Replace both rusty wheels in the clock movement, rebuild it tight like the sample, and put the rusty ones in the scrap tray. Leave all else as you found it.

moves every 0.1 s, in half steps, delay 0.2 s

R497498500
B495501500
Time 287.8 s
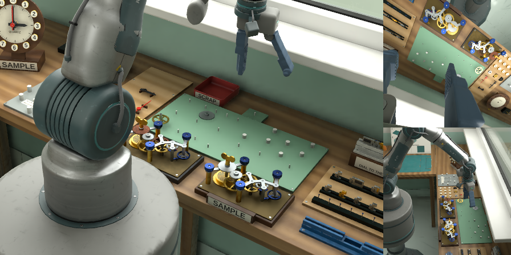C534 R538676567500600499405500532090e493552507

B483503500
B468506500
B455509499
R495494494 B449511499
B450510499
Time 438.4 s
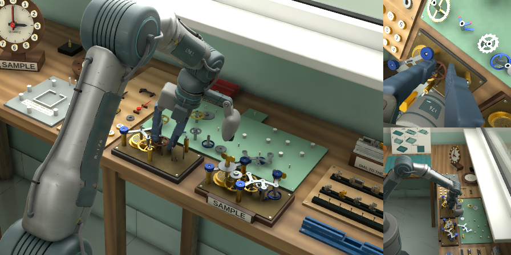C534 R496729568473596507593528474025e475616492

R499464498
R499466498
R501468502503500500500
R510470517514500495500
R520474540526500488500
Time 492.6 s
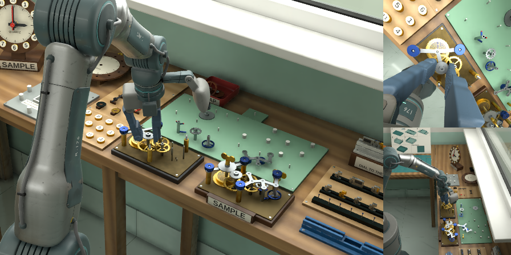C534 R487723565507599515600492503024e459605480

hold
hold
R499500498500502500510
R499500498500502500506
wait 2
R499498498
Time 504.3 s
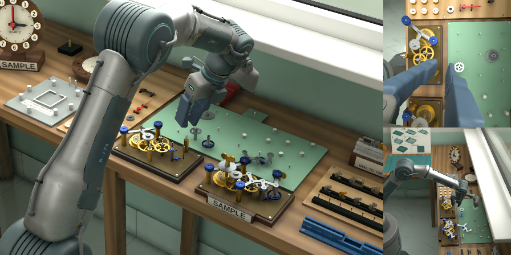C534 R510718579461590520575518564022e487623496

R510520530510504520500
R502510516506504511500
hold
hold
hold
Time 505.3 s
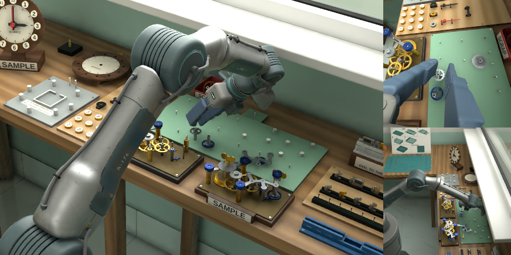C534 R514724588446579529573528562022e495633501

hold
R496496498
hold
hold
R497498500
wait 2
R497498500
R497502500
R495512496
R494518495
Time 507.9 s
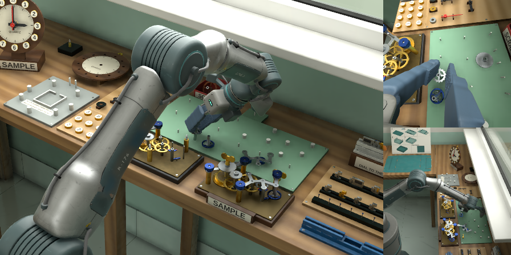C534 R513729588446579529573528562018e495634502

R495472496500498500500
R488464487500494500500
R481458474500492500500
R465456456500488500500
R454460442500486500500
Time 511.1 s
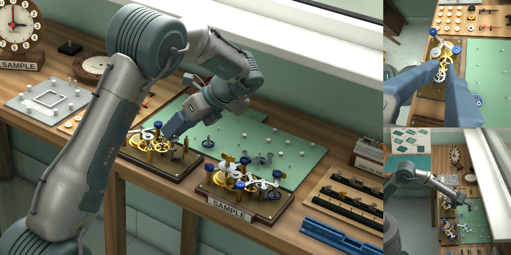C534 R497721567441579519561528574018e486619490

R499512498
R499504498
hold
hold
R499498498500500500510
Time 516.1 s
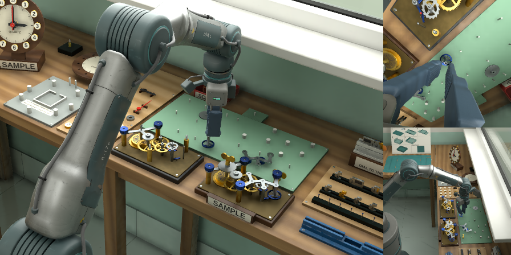C534 R523724576500600500503500600014e480622499

R499526498
R499522498
R499510498500500500500
R498504497
R496504495
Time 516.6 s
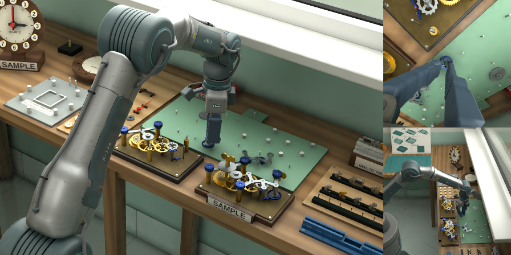C534 R524730576500600500503500600014e481624500

hold
R499498498
hold
R499498498500500500492
hold
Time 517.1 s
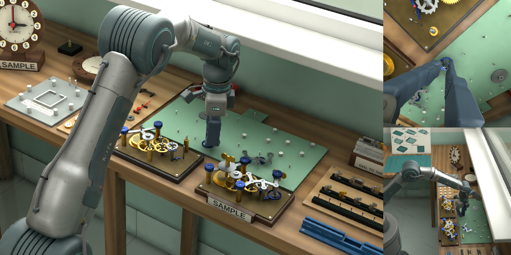C534 R523731575500600500503500600014e481624500

hold
hold
hold
hold
R499496498500500500497
hold
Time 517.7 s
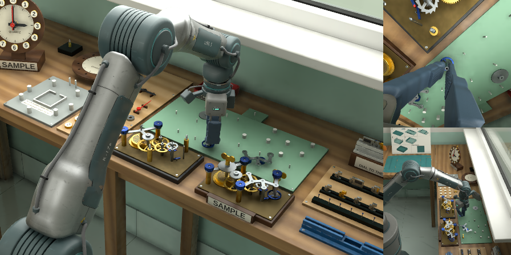C534 R523731575500600500503500600006e481624500

hold
R499498498
hold
R499494498
R499486498
R499480498
R499474498
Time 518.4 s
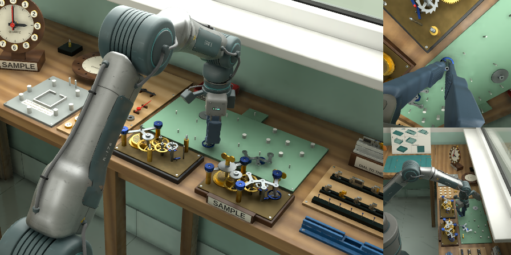C534 R523731575500600500503500600006e481624500

R493472490
R486468478
R478470461500504500500
R470476447500510500500
R462480443500520500500
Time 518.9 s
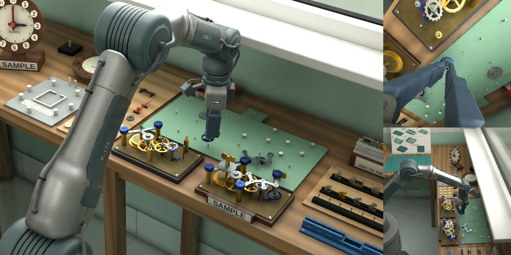C534 R522725573500600500503500600006e479621497

R456478448500534500500
R456472458500536500500
R460466470498528501500
R470474483498516501500
R480494493
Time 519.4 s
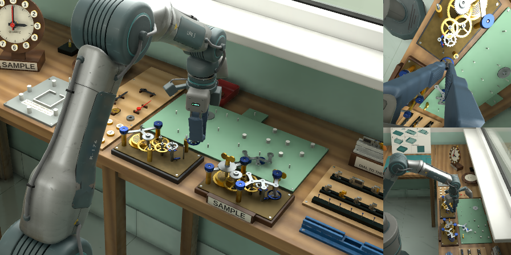C534 R512718559500600500527500596006e470609483

R488504501
R496504501
hold
hold
hold
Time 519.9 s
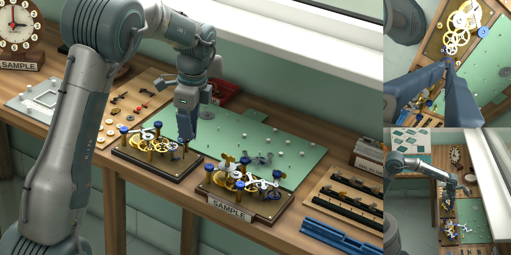C534 R508717559500600500531500595006e469608483

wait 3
R499502498500502500500
R499506498
R499508498
R499506498
R499506498
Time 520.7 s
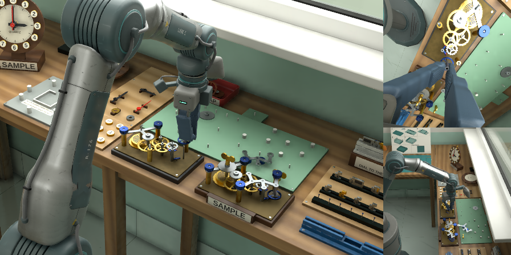C534 R508717558499600500532501595006e469609483

R499506498
hold
hold
hold
R499504498
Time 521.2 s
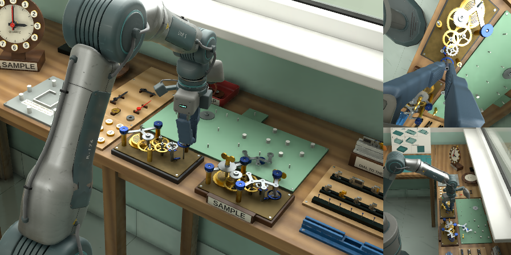C534 R508720558499600500532501595006e470609484

R500512500
R500520500
R499522498
R499524498
R499522498
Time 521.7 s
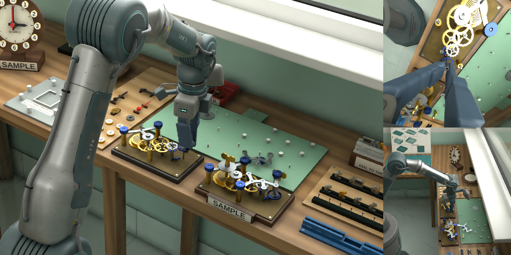C534 R508723558499600499532501595006e470610485

R499518498
R497510500
R497504500
hold
hold
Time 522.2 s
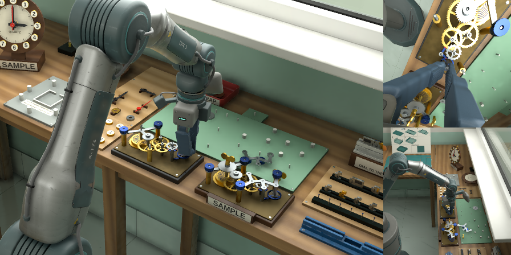C534 R508728558499600500532500595006e471611487

hold
R499498498500500500508
hold
hold
hold
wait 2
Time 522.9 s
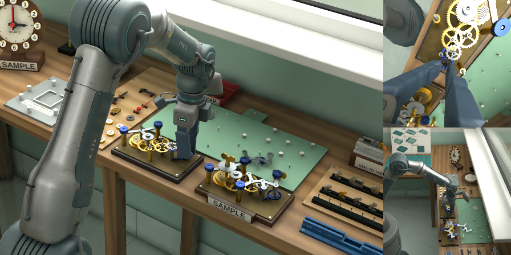C534 R508728558499600500532501595014e471611487

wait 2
R498494501
R500490503
R500484503
R499478498
R499472498
R502466499502498499500
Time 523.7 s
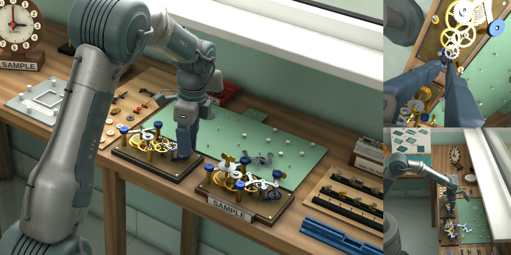C534 R508726559499600500532501595014e471611487

R511468502502484499500
R522470506503468500500
R540476513504452502500
R555480516504440502500
R566484518506434501500
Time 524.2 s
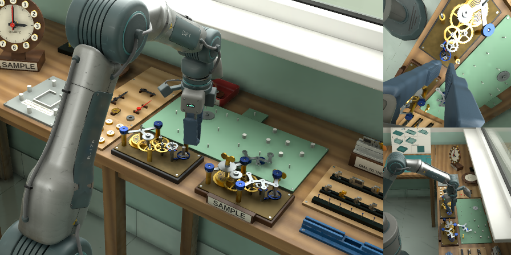C534 R512718560499600501516499599014e471610484

R567486520508432501500
R562490516508438501500
R554498515507448500500
R551512514504464499500
R552526516503480498540
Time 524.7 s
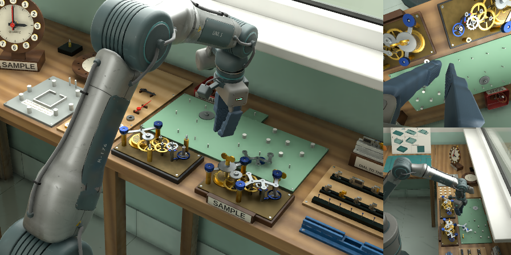C534 R529716565495600506459493591014e480615488

R545544514502492499540
R534554509502498499540
R524548505502500499540
R517534502500500497540
R507516502500500497520
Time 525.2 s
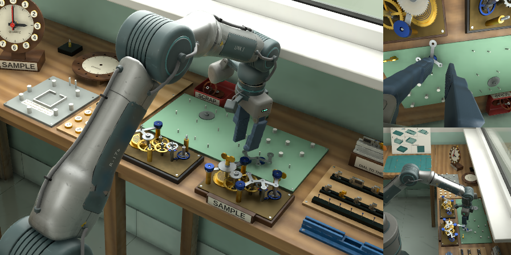C534 R541726569494600507446491584043e489624494

R500504500
hold
hold
hold
R497498500
hold
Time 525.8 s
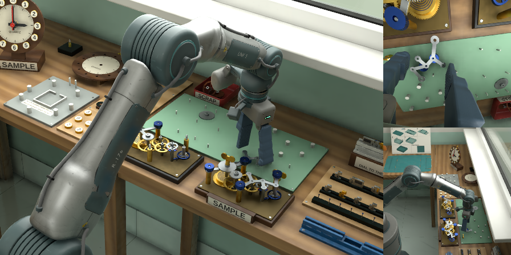C534 R543730569495600507446491584075e491626496

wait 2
R498502497500502500500
R498506497
R496510498
R497510500
R497508500
R499506498
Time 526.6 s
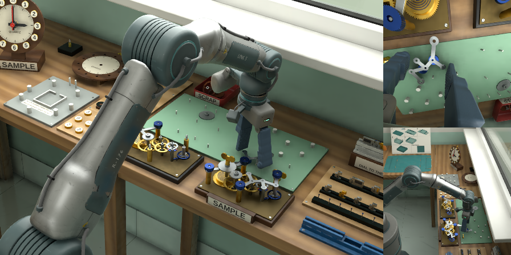C534 R542732569495600507447491584075e492626496

R499506496
R499506496
hold
hold
R499496498500500500489
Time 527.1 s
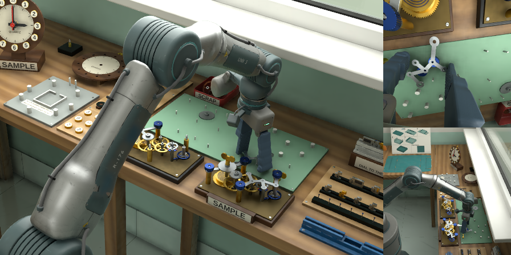C534 R543734569495600507447491584075e492627497

hold
hold
R497498500
hold
hold
R497498500500500500496
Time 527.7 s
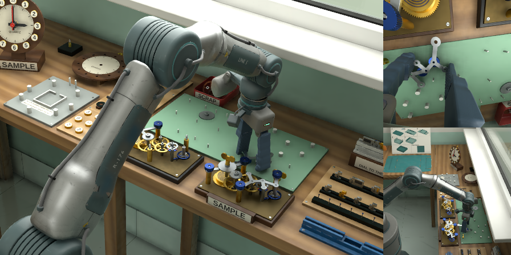C534 R543734569495600507447491584066e492627497

R499494498
R498486497
R490476497
R479466498
R462458499
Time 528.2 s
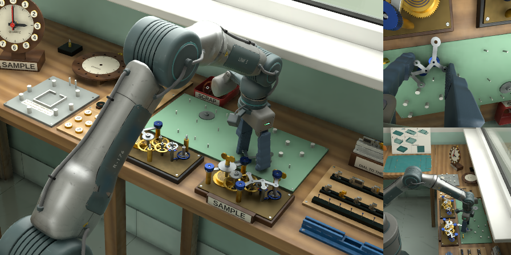C534 R543734569495600507447491584066e492627497

R444452499
R428450501
R418448501
R411456502
R406468501
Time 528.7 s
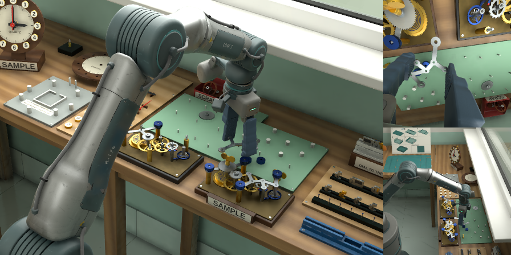C534 R531723569496600507447491584066e484619492

R403486500
R403502500
R410512500
R423512500
R437508500
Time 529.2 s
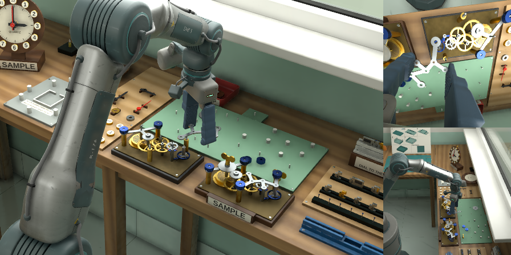C534 R504718569496600507447492584066e469611487

R452506499
R469502498
R486500498
hold
hold
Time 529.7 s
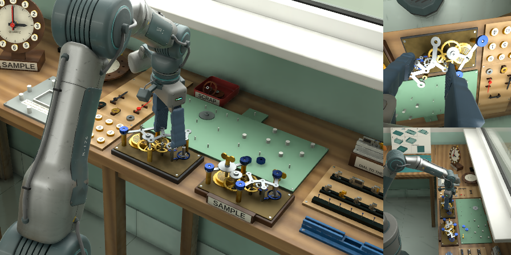C534 R491720570496600507447492584066e464609487

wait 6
R502498499
hold
hold
hold
R498502497500498500500
R498504497502498499500
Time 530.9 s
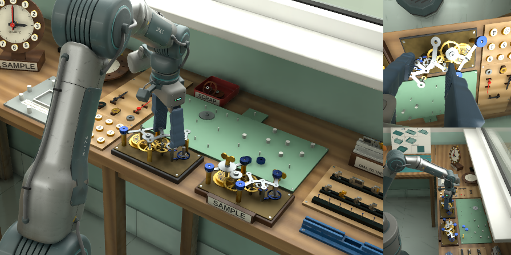C534 R491720570495600507447492584066e465609487

R499506496
R499506496
R499508498
R500508500
hold
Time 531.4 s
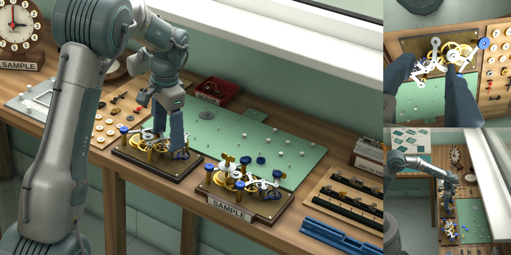C534 R491722569496600508446491584066e464609487

hold
hold
R499502498
R499508498
R499510498
R499506498
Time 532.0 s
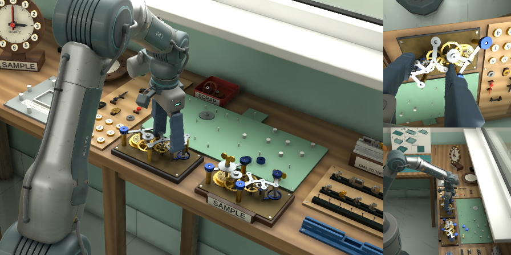C534 R491724569496600508446491584066e465610488

hold
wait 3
R499498498500500500510
R499498498500500500508
hold
hold
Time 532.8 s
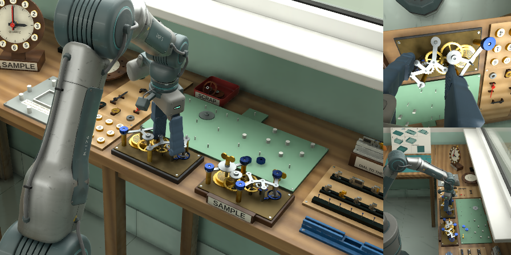C534 R491725569496600507446491584068e465610488

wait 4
R498496501
hold
R498490501
R499484498
R499478498
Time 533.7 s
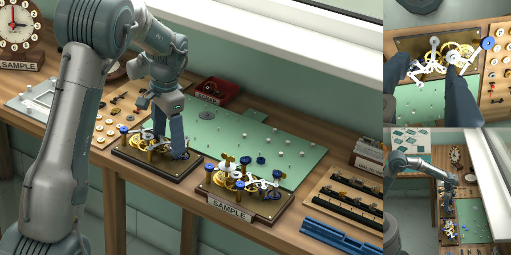C534 R491725570496600507446491584074e465611488

R500474497500500500460
R513472498501500502460
R531472494501502502460
R551478492501504502469
R567484490503504500500
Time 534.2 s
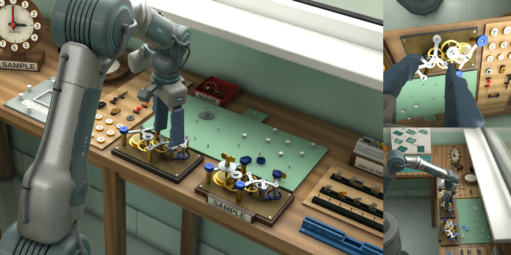C534 R493719570495600508446491584045e465609486

R582490489503504500500
R592494489503504500500
R596500488501504502500
R596506488501504502500
R593516488503506500500
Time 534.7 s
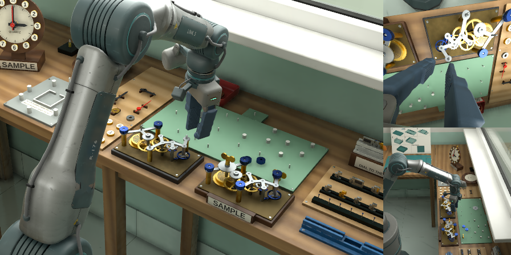C534 R516717567494599510450488586027e475612486

R590526487
R586534488502504499500
R580538490503506500500
R568534491
R557528492502504499500
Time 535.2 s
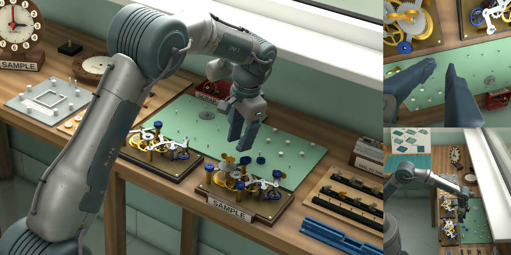C534 R538724565493599512453486587027e486618489

R542520493
R531514494502502499500
R516506498
hold
R499496498
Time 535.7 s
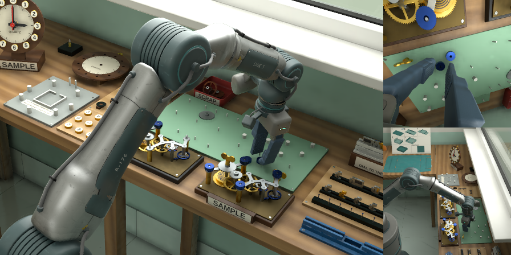C534 R551730563492599514456484588027e496626491

hold
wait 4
R497496500
R496496501
hold
hold
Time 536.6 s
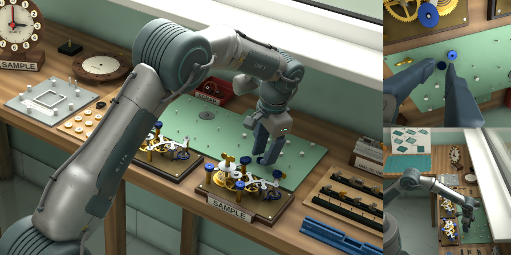C534 R552731563493599514456485588027e496626491

hold
R497502500
R496506501
R496508501
R496508501
R497508500
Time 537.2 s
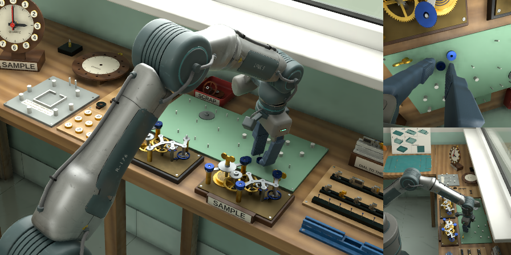C534 R551731564493599514456485588027e496626492

R498508497
R498506497
R498506497
R499504498
R499500498
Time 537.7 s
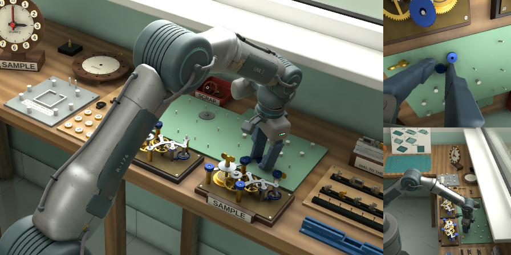C534 R551734564493599514456485588027e497627493

hold
R499500498500500500490
hold
hold
hold
hold
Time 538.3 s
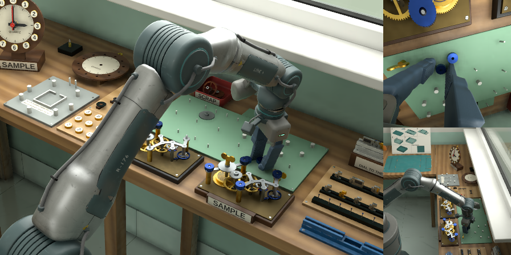C534 R551735564493599513456485588023e497627493

hold
R499492498502500499495
R499482498502498499500
R493466498500490500500
R489450498499480498500
R484434499498472497500
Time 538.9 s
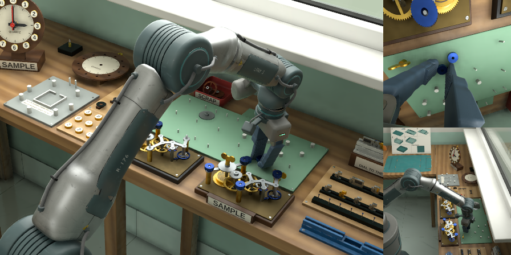C534 R551733563493599514455484588020e496626492

R479420498496464498500
R473410500497458500500
R470404500497454500500
R464402499497454500500
R454410499497454500500
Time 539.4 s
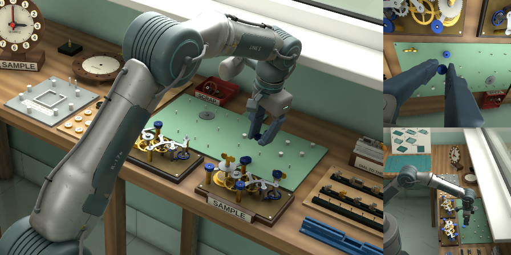C534 R547716564491599510432486572020e492622489

R431438502498452501500
R408472504498452501500
R402508503500452503500
R407534502500454503500
R417554502500454503500
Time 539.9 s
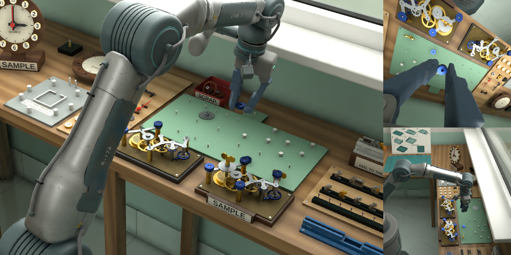C534 R529698564488599503406488532020e480614486

R425560504500456503500
R437558502501460504500
R447550500501466504500
R459536498501474502500
R467526500501482502500
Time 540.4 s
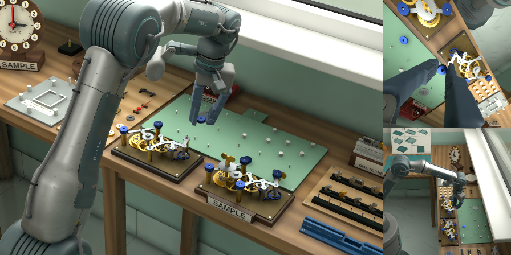C534 R511711565485599498401485495020e475613489

R483512500501490502500
hold
hold
hold
hold
